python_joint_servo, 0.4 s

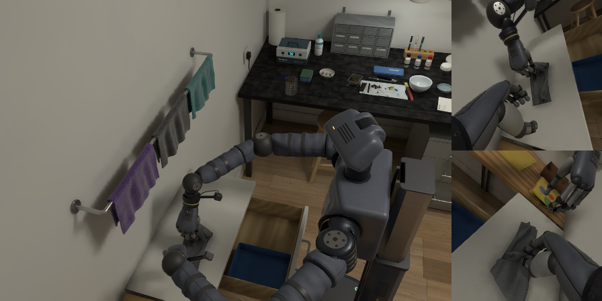R joints 81 0 -88 54 100 -64 -41, 578 106 187, 1 -16 -99, -1 99 -16, 0, tips 17 47 122, 23 59 127, 5 55 125, -13 49 122, -28 51 110. L joints 79 65 -81 95 106 -58 -36, 544 281 247, 1 -1 -100, -50 86 -1, 46, tips 15 -16 124, 21 -77 125, 4 -77 125, -13 -77 122, -27 -79 109. Torso joints 635. Base. Camera 104 915 1458, 27 -68 -68, -95 -32 -6
right.servo_j([1.419, -0.001, -1.542, 0.941, 1.743, -1.122, -0.723])
right.gripper.move(0.000)
right.move_thumb(0.017, 0.047, 0.122)
right.move_index(0.023, 0.059, 0.127)
right.move_middle(0.005, 0.055, 0.125)
right.move_ring(-0.013, 0.049, 0.122)
right.move_little(-0.028, 0.051, 0.110)
left.servo_j([1.386, 1.137, -1.411, 1.664, 1.857, -1.015, -0.629])
left.gripper.move(0.046)
left.move_thumb(0.015, -0.016, 0.124)
left.move_index(0.021, -0.077, 0.125)
left.move_middle(0.004, -0.077, 0.125)
left.move_ring(-0.013, -0.077, 0.122)
left.move_little(-0.027, -0.079, 0.109)
torso.move(0.635)
base.move(0.000, 0.000, 0.000)

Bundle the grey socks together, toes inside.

right.servo_j([1.407, -0.028, -1.544, 0.902, 1.740, -1.131, -0.761])
right.move_thumb(0.021, 0.079, 0.101)
right.move_index(0.019, 0.031, 0.113)
right.move_middle(0.005, 0.044, 0.119)
left.move_thumb(0.015, -0.017, 0.125)
